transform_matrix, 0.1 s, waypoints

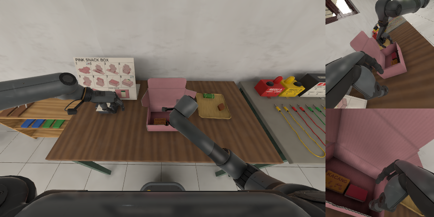R 510 -90 898, 0 0 -100, 99 -14 0, 31, tips 16 8 124, 25 67 125, 6 44 67, -13 41 59. L 478 234 975, 7 -20 -98, -33 92 -21, 19, tips 17 -22 124, 26 -71 125, 6 -44 75, -13 -40 67. Base. Head 0 52. Camera 126 2 1426, 62 0 -78, 0 -100 0
right matrix: 0.138 0.990 -0.001 0.510 0.990 -0.138 -0.004 -0.090 -0.004 -0.001 -1.000 0.898; gripper: 0.031; thumb: 0.016 0.008 0.124; index: 0.025 0.067 0.125; middle: 0.006 0.044 0.067; ring: -0.013 0.041 0.059
left matrix: -0.941 -0.331 0.069 0.478 -0.338 0.920 -0.197 0.234 0.002 -0.209 -0.978 0.975; gripper: 0.019; thumb: 0.017 -0.022 0.124; index: 0.026 -0.071 0.125; middle: 0.006 -0.044 0.075; ring: -0.013 -0.040 0.067
base: 0.000 0.000 0.000
head: 0.000 0.899

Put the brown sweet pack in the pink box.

right matrix: 0.175 0.985 -0.001 0.506 0.985 -0.175 -0.009 -0.120 -0.009 0.000 -1.000 0.904; gripper: 0.044; thumb: 0.017 0.001 0.124; index: 0.027 0.081 0.125; middle: 0.006 0.044 0.071; ring: -0.013 0.041 0.063
left matrix: -0.941 -0.331 0.069 0.478 -0.338 0.921 -0.195 0.232 0.001 -0.207 -0.978 0.975; thumb: 0.017 -0.021 0.123; ring: -0.013 -0.040 0.066
base: 0.000 0.000 -0.001
